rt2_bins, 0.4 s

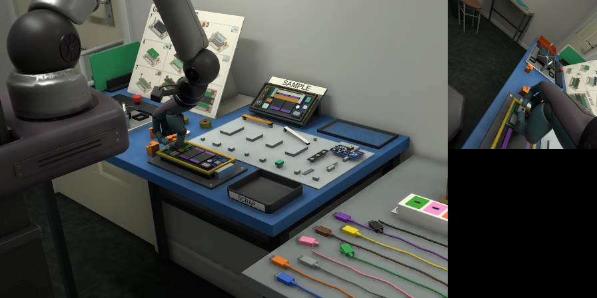R 368 157 33, -4 -2 -100, -10 99 -2, 4, tips 18 33 107, 18 59 108, 6 45 63, -10 43 56, -22 42 51. Base. Camera -308 -952 617, 54 73 -42, 78 -63 -8

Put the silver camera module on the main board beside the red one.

0 127 129 127 128 128 130 254 128 128 128 128 128 128 128 128 128 128 128 128 128 128 128 128 128 128
